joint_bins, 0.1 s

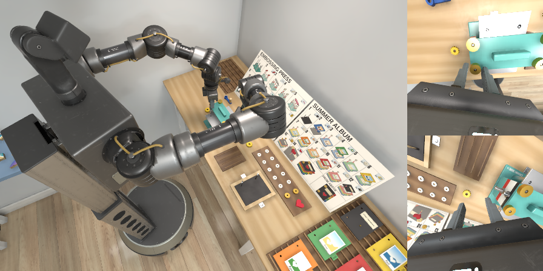R joints 97 28 -118 87 -66 7 132, 569 -259 152, 0 0 -100, -30 95 0, 46. L joints 91 -12 -112 56 -72 14 -57, 575 -28 153, 0 0 -100, -59 -81 0, 31. Torso joints 818. Base. Camera 30 -571 1027, 36 41 -84, 72 -70 -4

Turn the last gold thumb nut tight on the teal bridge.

128 128 128 128 128 128 128 106 125 130 136 127 122 121 166 71 128 128 128 128
